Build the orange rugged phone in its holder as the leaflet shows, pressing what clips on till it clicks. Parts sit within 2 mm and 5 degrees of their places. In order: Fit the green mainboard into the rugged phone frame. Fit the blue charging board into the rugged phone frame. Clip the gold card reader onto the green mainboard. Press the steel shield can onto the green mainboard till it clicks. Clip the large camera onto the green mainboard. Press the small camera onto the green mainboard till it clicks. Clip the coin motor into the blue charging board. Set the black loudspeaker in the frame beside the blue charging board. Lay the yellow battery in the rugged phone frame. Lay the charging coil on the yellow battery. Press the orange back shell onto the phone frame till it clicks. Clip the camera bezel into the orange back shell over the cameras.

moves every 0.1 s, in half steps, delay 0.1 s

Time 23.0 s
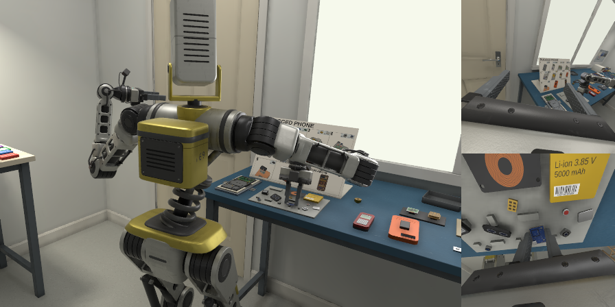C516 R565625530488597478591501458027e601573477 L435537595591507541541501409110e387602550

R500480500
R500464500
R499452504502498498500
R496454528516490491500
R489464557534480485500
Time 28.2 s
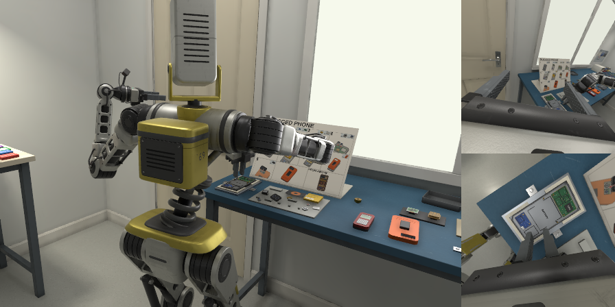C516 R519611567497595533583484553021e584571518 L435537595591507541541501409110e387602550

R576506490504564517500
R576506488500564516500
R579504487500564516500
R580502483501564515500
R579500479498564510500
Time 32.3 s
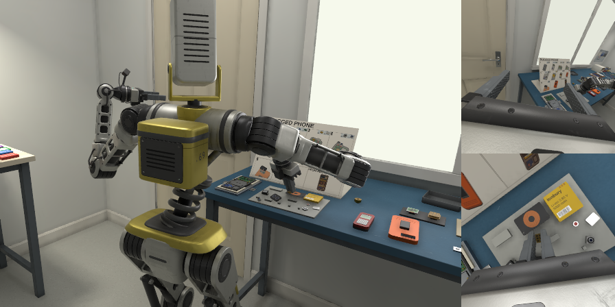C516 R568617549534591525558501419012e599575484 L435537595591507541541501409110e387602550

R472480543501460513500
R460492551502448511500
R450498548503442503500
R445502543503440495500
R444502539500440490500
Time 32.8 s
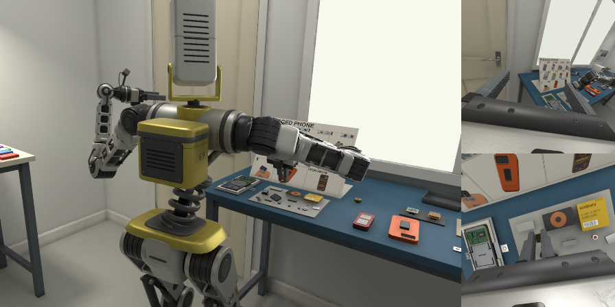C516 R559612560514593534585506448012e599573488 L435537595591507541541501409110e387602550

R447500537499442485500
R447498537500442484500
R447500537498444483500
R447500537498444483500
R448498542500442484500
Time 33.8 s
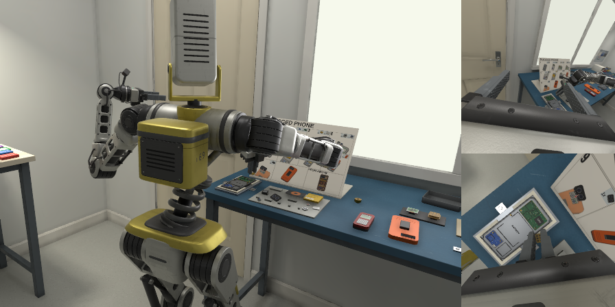C516 R529612582491593535583487555012e587571515 L435537595591507541541501409110e387602550

R462508534496450526500
R475518521500468516500
R488528510503484507500
R495528503
R500520502500498500500
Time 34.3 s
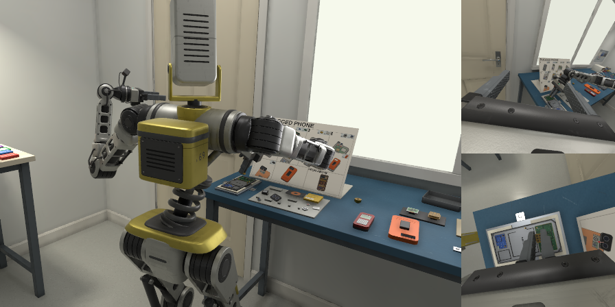C516 R521616590465590524557500582012e582575519 L435537595591507541541501409110e387602550

hold
hold
hold
hold
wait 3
R500504500
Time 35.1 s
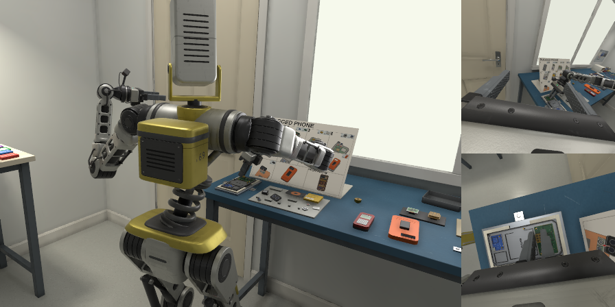C516 R520618590464590524556500583012e582576519 L435537595591507541541501409110e387602550

R500508500
R500512500
R500512500
R500510500
R500508500
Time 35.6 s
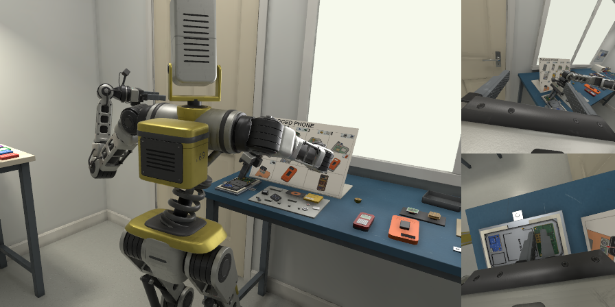C516 R520621590464590524556500583012e581577518 L435537595591507541541501409110e387602550

hold
R500504500
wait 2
R500508500
R500512502
R498520502
R496526501
R496528501
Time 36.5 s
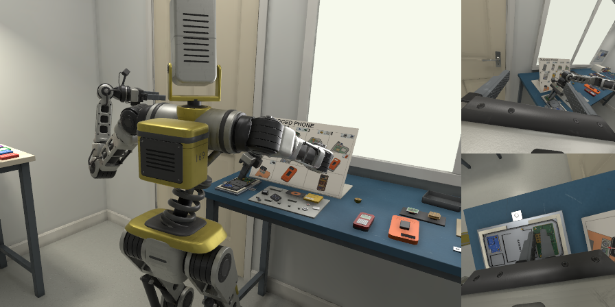C516 R520622590464590524556500583012e581577518 L435537594591507541541502409110e387602550

hold
R496526501
R498522502
R498512500
R500504498
hold
R500502498
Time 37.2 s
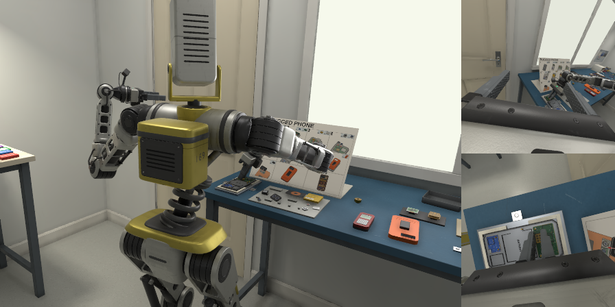C516 R520622590464590524556500583012e581577518 L435537595591507541541501409110e386602550

R500502498500500500500
hold
R500502500500500500510
R500502500500500500505
hold
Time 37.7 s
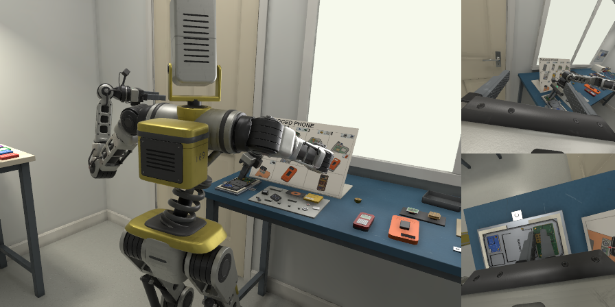C516 R520622590464590524556500583012e582577518 L435537595591507541541501409110e386602550

hold
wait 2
R500492500
R500482500
R502466498500502498500
R508456493502502492500
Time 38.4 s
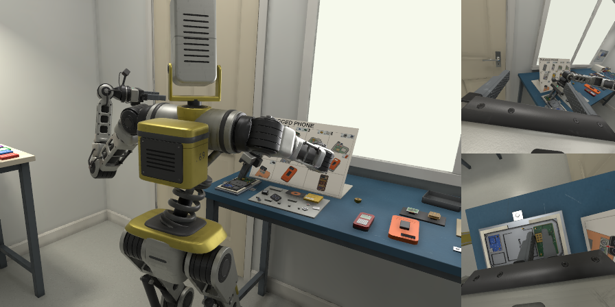C516 R521619590465590524556500583017e582575518 L435537595591507541541501409110e387602550

R524462477509502479500
R545474457514502464511
R565484439516500456500
R576490427516500456500
R582494426512498464500
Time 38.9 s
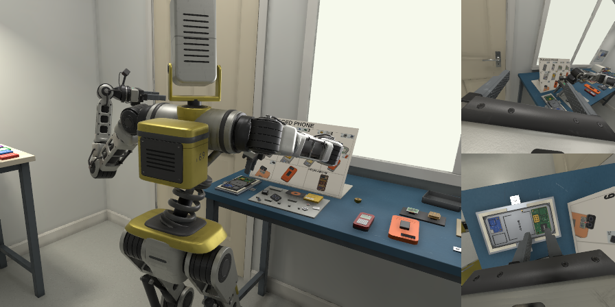C516 R530611581487593533554478581028e589569513 L435537595591507541541501409110e387602550

R584498428504496472500e545474426
R588500436498494479500
R591500440495494485500
R595502443493494486500
R597502444489494487500
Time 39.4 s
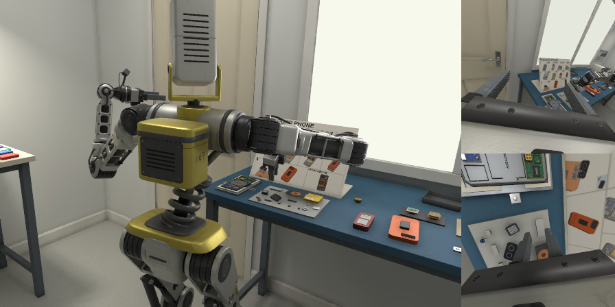C516 R556610560510592537542462582028e602561486 L435537595591507541541501409110e387602550

R593504431479494495500
R587504415470492506500
R574506398462492514500
R561508393459492518500
R544514412468492513500
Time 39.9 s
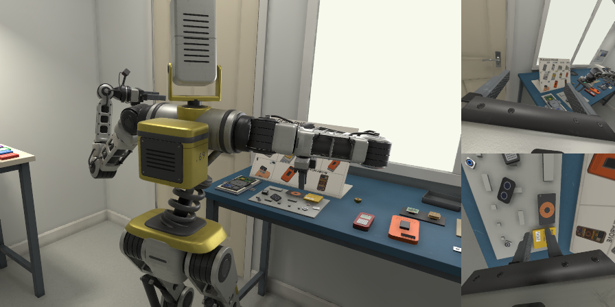C516 R578611540507598517537481591028e604556465 L435537595591507541541501409110e387602550

R530522437480494508500
R516532467489498504500
R507538489
R502532500
R500520502
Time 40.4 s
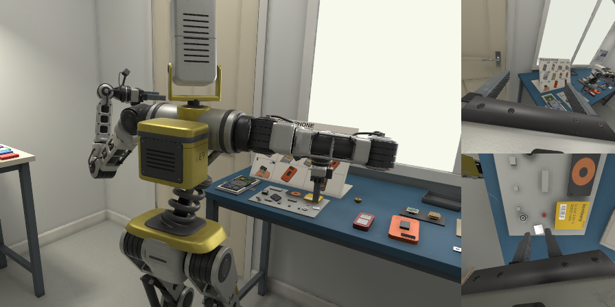C516 R586619525499600500534500594028e602555456 L435537595591507541541501409110e387602550

hold
R500502500
hold
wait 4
R500504500
R500508502
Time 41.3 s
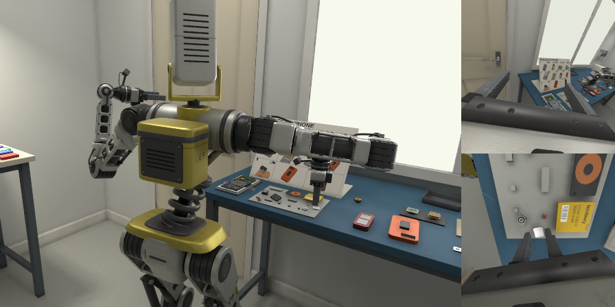C516 R586621526500600500534500594028e602555456 L435537595591507541541501409110e387602550

R500516502
R500520500
R500516500
R500512500
hold
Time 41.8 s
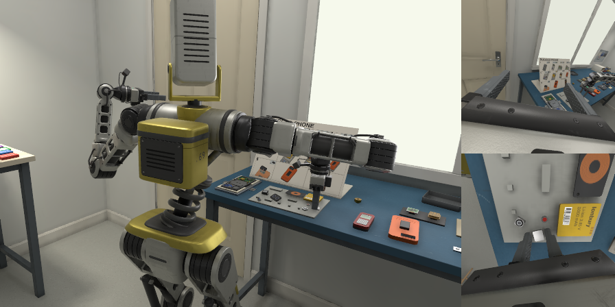C516 R586625526500600500534500594028e603556457 L435537595591507541541501409110e387602550

hold
hold
R500500500500500498472
hold
hold
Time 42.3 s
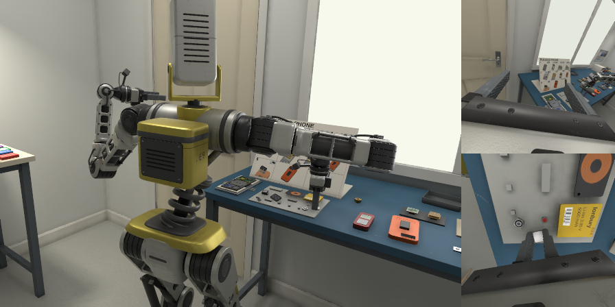C516 R586625526500600500534500594019e603556457 L435537595591507541541501409110e387602550

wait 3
R500490500
R500476500
R500458500
R499446504
R494450527508502492500
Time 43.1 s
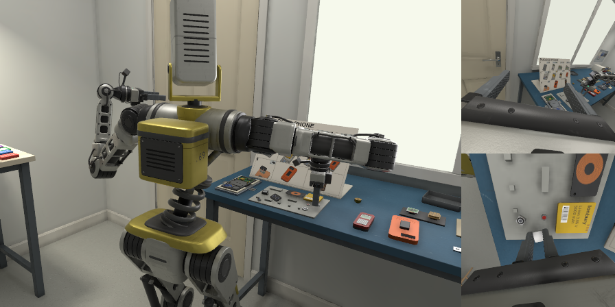C516 R586620526500600501534499594019e602555456 L435537595591507541541501409110e387602550

R488462555520504484500
R468476589533506481500e509502553
R447486611541508481500e507512579
R423492606538508488500
R406498590531508501500
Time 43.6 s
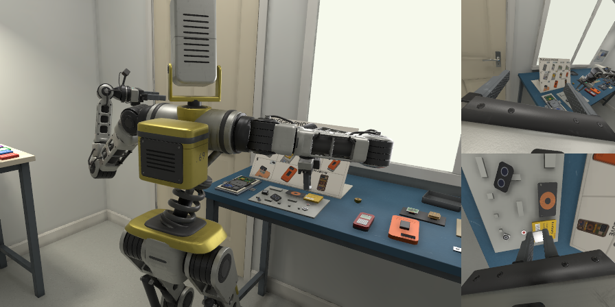C516 R579611544515596522536474589019e604556468 L435537595591507541541501409110e386602550

R401500574520508511500
R401498566511506515500
R405500567500508516500
R410504572488508518500e456510615
R415506579474508517500
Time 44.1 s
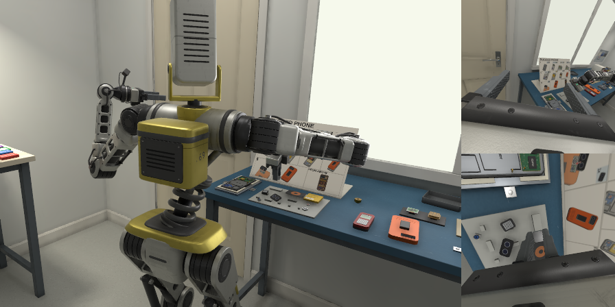C516 R552610565509593536546464581019e599564496 L435537595591507541541501409110e387602550

R418506584462510514500
R425510578459508511500
R438514566464506506500
R462524541479504502500
R483534519
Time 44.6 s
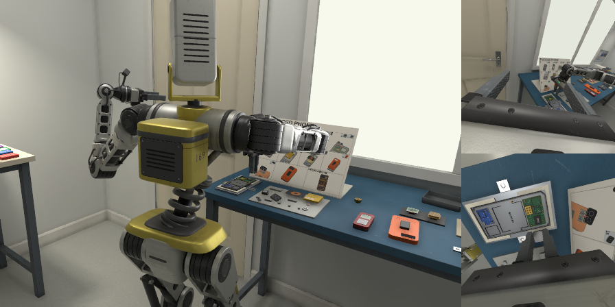C516 R531613586500600503555498583019e576563529 L435537595591507541542501409110e387602550

R497532505
R502522500
R502512500
hold
hold
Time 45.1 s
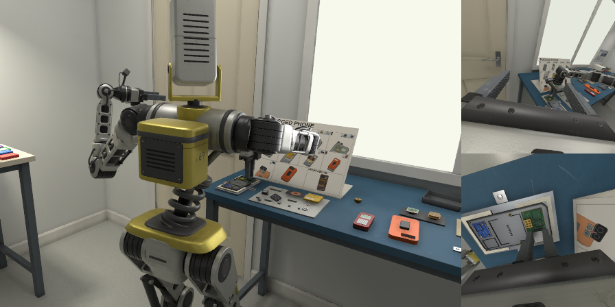C516 R529620589500600500556500583019e572566531 L435537595591507541541501409110e387602550

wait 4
R500502500
R500506500
R500510500
R500512500
R498512500
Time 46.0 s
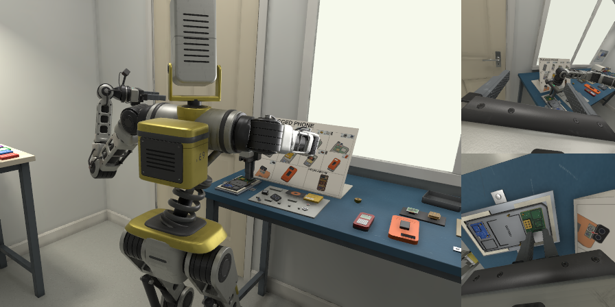C516 R529621589500600501556499583019e572567531 L435537595591507541541501409110e387602550

R498508500
R500504500
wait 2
R500508500
R500514500
R500522500
R500528500
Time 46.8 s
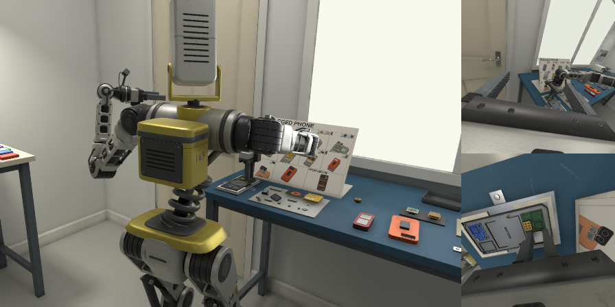C516 R529622589500600501556499583019e572567531 L435537594591507541541501409110e387602550

R500530500
R500530498
R500526498
R500522498
R500512498
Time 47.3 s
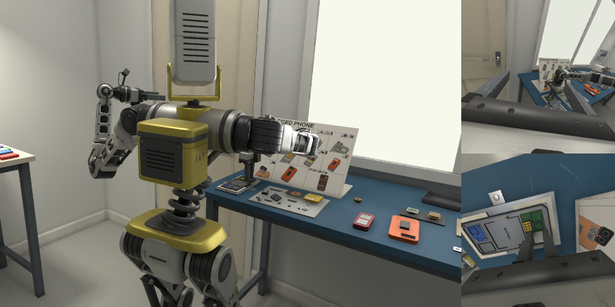C516 R529623589500600502556499583019e572568531 L435537594591507541541502409110e387602550

R500504498
R500502498
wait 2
R500508500
R500512500
R500520500
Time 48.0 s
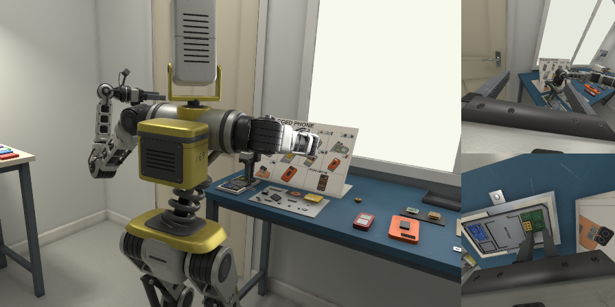C516 R529623589500600501556499583019e572567531 L435537594591507541541501409110e386602550

R500528500
R500536500
R500542498
R500542498
hold
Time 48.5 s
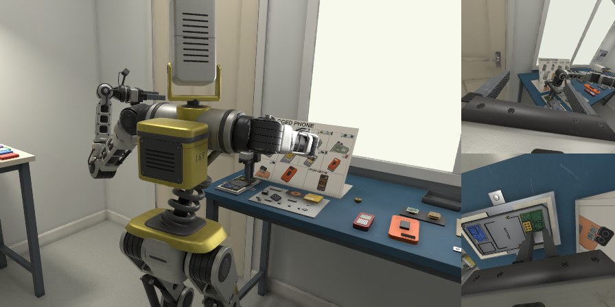C516 R529623589500600502556498583019e572568531 L435537594591507541541502409110e387602550

R500534498
R500524498
R500514498
R500504498
R500504498
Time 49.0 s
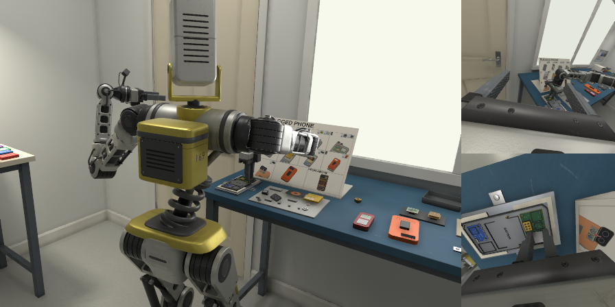C516 R529623589500600501556499583019e572567531 L435537594591507541541501409110e387602550

hold
R500504500
hold
R500504500500500500510
R500504498500500500504
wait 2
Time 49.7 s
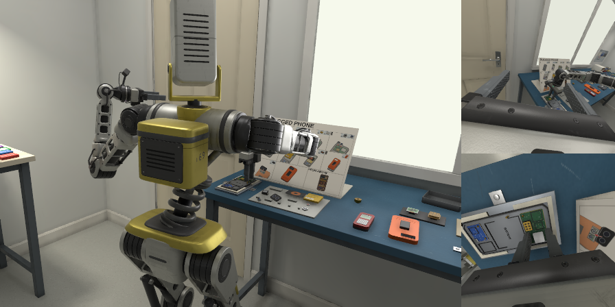C516 R529623589500600501556499583029e572567531 L435537595591507541541501409110e386602550

hold
hold
R500490502
R500482500
R502486498
R507496497498500500500
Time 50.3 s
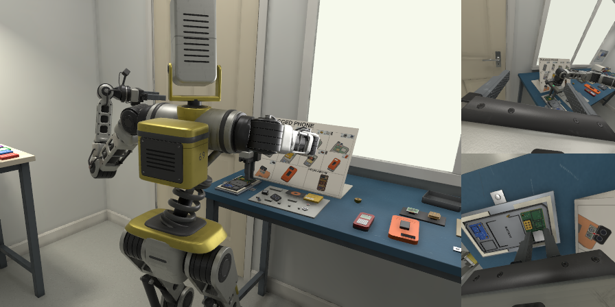C516 R529621589500600501556499583023e572566531 L435537595591507541541501409110e387602550

R507500497
R502500498
hold
R500500500500500500477
hold
